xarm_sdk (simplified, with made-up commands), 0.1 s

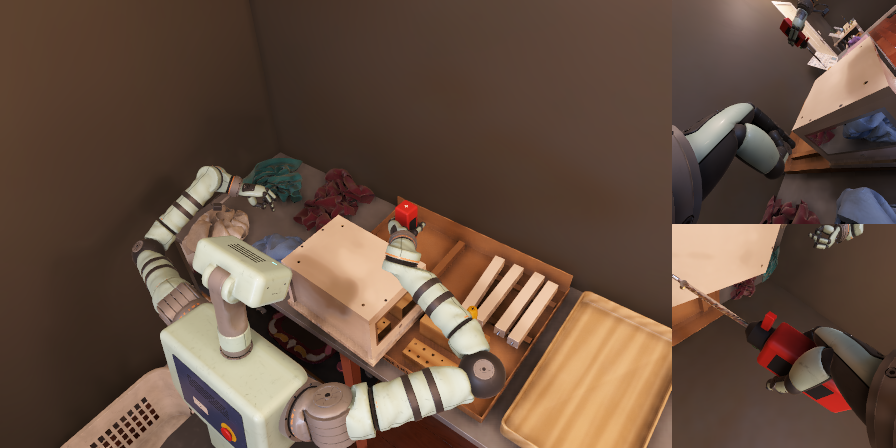R 585 -76 433, 95 -8 -29, 9 100 1, 13, tips 10 20 106, 19 51 100, 4 40 97. L 496 391 300, 27 -38 -88, -51 72 -47, 0, tips 18 -37 67, 15 -40 104, 5 -37 62. Base. Camera -223 -627 1373, 50 52 -69, 65 -75 -9
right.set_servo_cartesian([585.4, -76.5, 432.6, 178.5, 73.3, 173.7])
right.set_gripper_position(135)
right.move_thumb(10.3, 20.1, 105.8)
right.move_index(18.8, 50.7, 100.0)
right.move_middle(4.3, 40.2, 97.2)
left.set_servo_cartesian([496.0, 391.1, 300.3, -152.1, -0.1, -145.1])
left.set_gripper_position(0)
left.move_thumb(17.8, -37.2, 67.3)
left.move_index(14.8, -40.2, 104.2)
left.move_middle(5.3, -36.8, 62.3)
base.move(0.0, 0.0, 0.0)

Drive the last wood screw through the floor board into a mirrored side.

right.set_servo_cartesian([585.0, -77.0, 426.9, 177.2, 73.3, 172.4])
right.set_gripper_position(0)
right.move_thumb(12.2, 41.6, 101.9)
right.move_index(16.2, 29.1, 88.9)
right.move_middle(4.0, 26.9, 87.6)
left.set_servo_cartesian([495.7, 390.4, 300.8, -152.1, 0.0, -145.2])
left.move_thumb(17.8, -37.3, 67.1)
left.move_index(14.7, -39.4, 105.0)
left.move_middle(4.4, -36.4, 62.3)
base.move(0.2, 0.0, 0.0)
